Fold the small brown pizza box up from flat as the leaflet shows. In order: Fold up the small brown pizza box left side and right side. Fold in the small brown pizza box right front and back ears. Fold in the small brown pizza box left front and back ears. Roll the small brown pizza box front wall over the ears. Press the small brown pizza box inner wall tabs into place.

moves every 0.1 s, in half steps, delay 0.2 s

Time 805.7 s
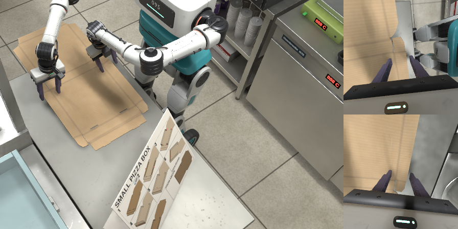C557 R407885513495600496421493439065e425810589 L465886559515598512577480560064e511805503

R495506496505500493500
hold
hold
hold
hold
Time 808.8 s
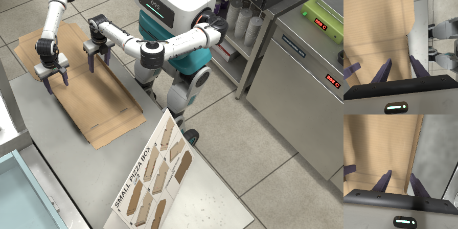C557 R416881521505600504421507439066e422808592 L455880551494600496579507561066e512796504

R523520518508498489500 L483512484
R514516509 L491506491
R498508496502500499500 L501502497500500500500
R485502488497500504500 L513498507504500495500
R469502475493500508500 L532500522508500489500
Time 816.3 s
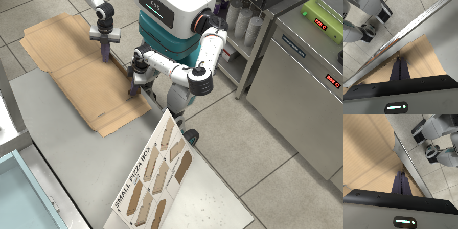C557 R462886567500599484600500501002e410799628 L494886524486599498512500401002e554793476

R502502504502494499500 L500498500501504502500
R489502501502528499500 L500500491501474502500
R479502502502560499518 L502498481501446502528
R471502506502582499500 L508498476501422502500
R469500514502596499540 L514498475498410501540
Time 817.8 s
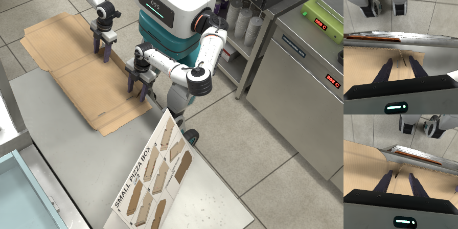C557 R455884571490599490569500428060e410799629 L498884519491599489578500437055e554793476

R462424479502548495500 L469424466504462498500
R435442466502562495500 L448442448504450498500
R416476455503570496500 L433476431504442498500e474488511
R406500449503574496500e502498481 L425500424502438499500
R404508448502578499500e502500470 L424508422500436500500
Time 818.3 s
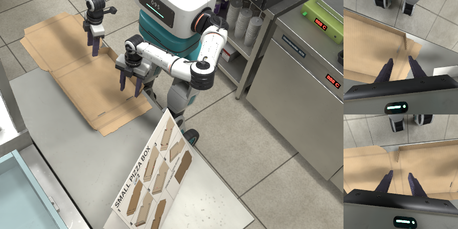C557 R442869564490599496529499404055e411793631 L488869509496599489596500471055e553786477

R405508450503580501500e503502462 L427508423499436498500
R407508451502580504500e505504457 L427508423497436499500
R409508450500580504500e507506449 L428512425496434500500
R410512452501580506500e510510441 L428514427494434501500
R423516459502568508500e512510444 L438516437494444501500
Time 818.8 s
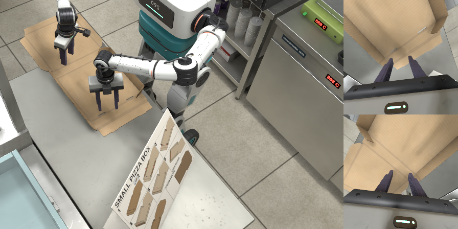C557 R416871551491599506454501411055e412794620 L467871488505599490594498533055e537790483

R443518468501550506500 L456518453496458500500
R466514482500530504500 L475516473496476500500
R485508492500512504500 L487508489496490500500
L495504496
R498502501499500503500
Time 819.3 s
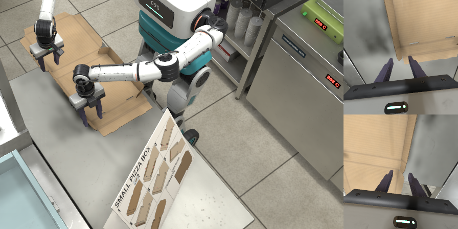C557 R403874544492599512422501437055e415796610 L457874477510599489578499563055e524796490

hold
hold
R500504500 L500504500
R499534498 L500534500
R500564500 L500564500
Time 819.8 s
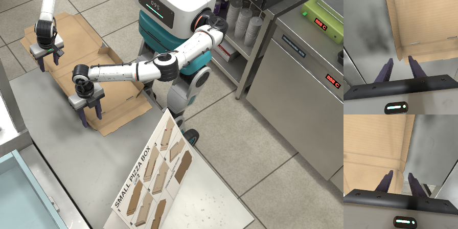C557 R403875544490599512422500437055e414796610 L457874477509599489578500563055e524796490

R500560500 L498560501
R500536500500500500460 L500536500500500500460
R506514504500500500460 L506512504498500501460
R511500508500500500460 L511500508498500501460
hold
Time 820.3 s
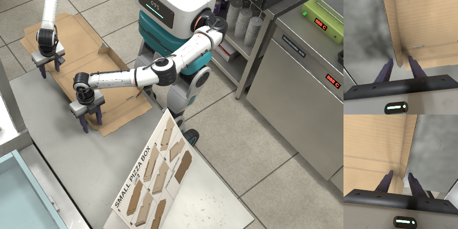C557 R403887544491599512422500437055e414802609 L457886477510599488578500563055e524803490

R502498504500500500460 L502498504503500501460
L500500500502500499474
R500500500 L499502498
hold
hold
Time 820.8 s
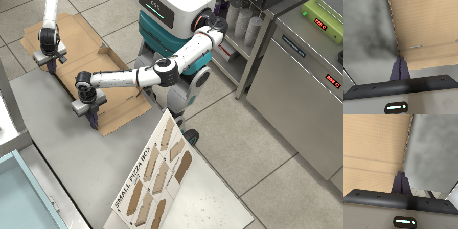C557 R404886545491599512422500437002e414802610 L458886478509599489578500562002e525802489

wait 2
R505500502498520501500 L504502503500482500500
R513500507498542501500 L508502507500462500500e499492503
R520500508498562501500 L511502512500446500500
R524500508500578500500 L511502517500434500500
R527500504499584498500 L510502520500428500500
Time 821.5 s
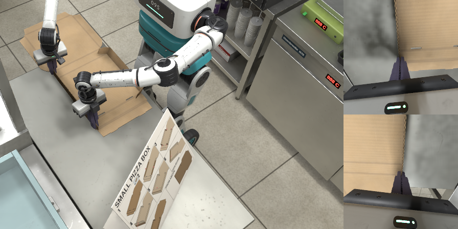C557 R406886546493599514410500456002e414802610 L459886479511599490565500576002e525801489

R530500501500586500500 L507502523502426499500
R529500496500586500500e500496500 L505502522502426499500e497498504
R529500490500586500500e501496502 L500502522502426499500
R526500484500586500500e501496502 L498502521500426500500
R522502482500586500500 L494502523500428500500
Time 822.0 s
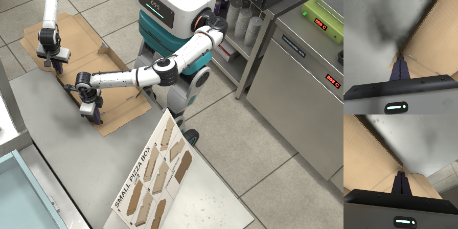C557 R413886547504599515403500526002e414802610 L461886484514599498509500600002e524801489

R520500478500586500500 L491502522500428500500
R518500477500586500500 L488502520500426500500
R513500473500586500500 L485502519500426500500
R508500471500586500500 L483502515500428500500e503496501
R503500471500586500500 L481502512500428500500e503494501
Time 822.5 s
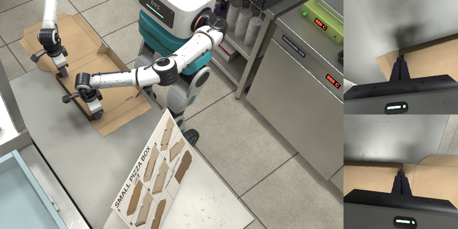C557 R420886541514599506461500592002e414802609 L459886490511599509437500577002e524802490

R499500471500584500500 L480502510500428500500e502498499
R494500476500574500500 L481502507500438500500e500498500
R493500481500558500500 L484502504500450500500e503494501
R495500491498534501500 L491502500500472500500e500498500
R499500498498506501500 L499502498500496500500
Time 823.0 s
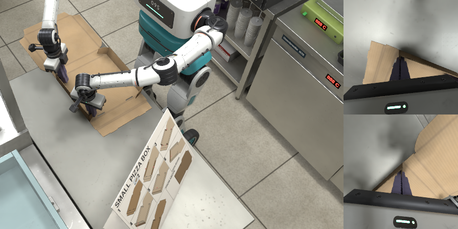C557 R420886533514599495534499594002e414801609 L454885493504599514403500525002e524801490

R500500509500472500500 L510502497500526500500
R503500519500442500518 L518502495500554500528
R501500529500418500500 L520500487500576500500
R494500532500406500540 L521500480500590500540e497500504
R489498531500404500540 L516498478500592500540
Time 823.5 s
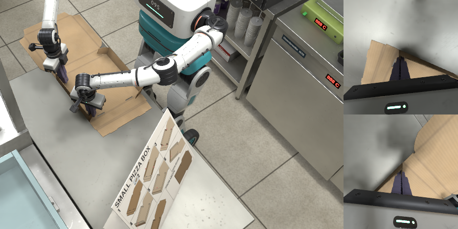C557 R420886535515599497521500598002e414801609 L455886493505599514407500536002e524801490

R488496524500412500537 L510496479500582500529
R491498514500446500500 L505498488500550500500
hold
hold
hold
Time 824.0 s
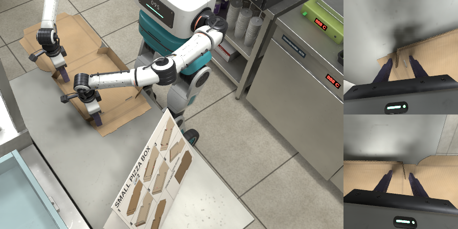C557 R418885542512599508446500584060e414802609 L459885488513599507456500590060e523802490

R502472499498504501540 L503470501500504500540
R504440495497510504540 L508440503501508502540
R510418484496522506523e504452503 L527420509502516504522e539444480
R518418468495532507500 L550420519502524504500
R525448453493540508500 L576446526502530504500
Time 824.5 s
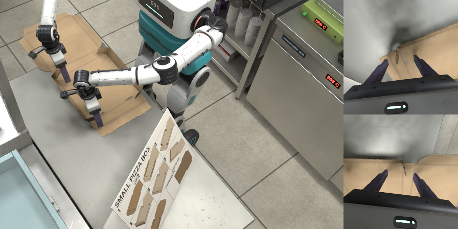C557 R418877541511599506451500587100e414796611 L460877489512599506460499591100e528795488

R532482443492546511500 L598480533503536505500
R534502435491550509500 L607502537503538505500e605482459
R536508434488550508500 L608508539503540505500
R535508437486552507500 L607510542503542505500
R535510437483554506500 L606514540503542505500
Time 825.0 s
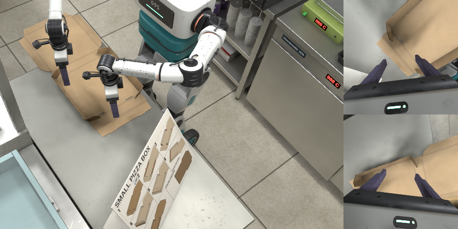C557 R425868528504600497486504599104e417791604 L481868495508600504487498599103e548787479

R531518439484552504500 L602532537502540504500e586514487
R529526447486546503500 L592548534502536504500e571522493
R519528463488534502500 L565552525501526502500e545526495
R511524478492520502500 L537544515502514499500e522522495
R504516491496508500500 L515528508502506499500e510512497
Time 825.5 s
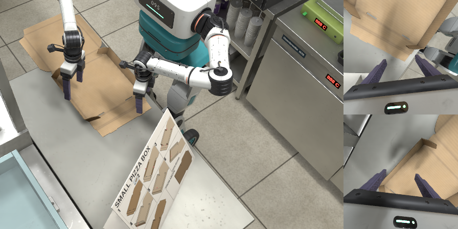C557 R435873510493598483536518592104e424791593 L511876506503600502527498596103e575792474

L505512502
R500500500500500500500
hold
hold
L500500500500502500500
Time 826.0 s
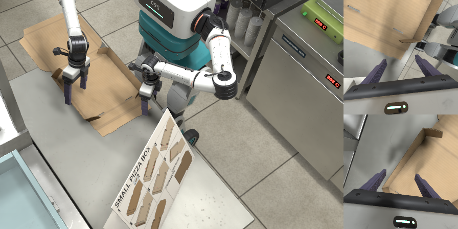C557 R436876508491598481541521589104e424792592 L514881508503600502532497595103e576793473

hold
L500500500500500500500
R500506500 L500504500
R500532500 L500522500
R500560500 L502538499
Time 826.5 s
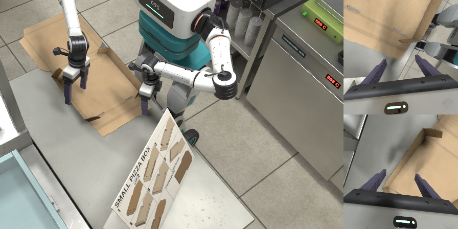C557 R436876508491598481541521589104e424792592 L514881507503600502532497595103e576793473

R500560500 L500534500
R500542500 L497522504
R500528500 L490512512
L484504517
L482486518
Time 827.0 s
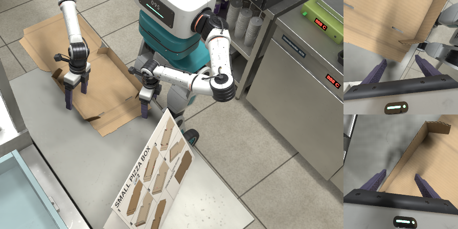C557 R436885508491598482541520589103e424797590 L514888508503600501532498595104e573797473

R500526500 L488472511505500502500
L496484497504502503500
L508506485
L507518487503504501500
L499520498503504501500
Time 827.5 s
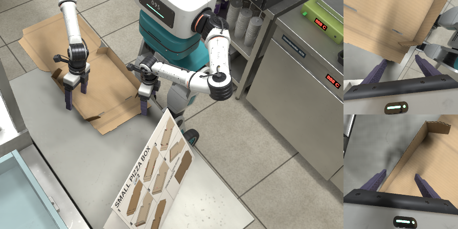C557 R436885508492598483541518589103e425798590 L513885509504600501530498595103e574796473

L488512511
L481504519e471492501
Re497500504 L484494517
L485482514503502501500
L484472513504502503500
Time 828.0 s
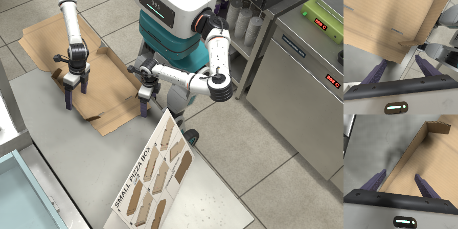C557 R436885508492598484541518589103e425798590 L513888509504600500531498595104e571796473

L482468514
L479464515505502504500
L474462520500502504500
L472468524489506510500
L471476526477508516500
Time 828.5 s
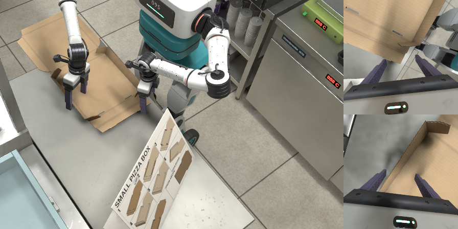C557 R435885509492598484540518590103e425797589 L511880512505600501527498596104e568791474

L473486527472510516500
L475496526473512514500
R507524496494494501500 L478502527480506510500
R511524495494484501500 L478508527486498507500
R519526493493468499500 L466508517491494505500
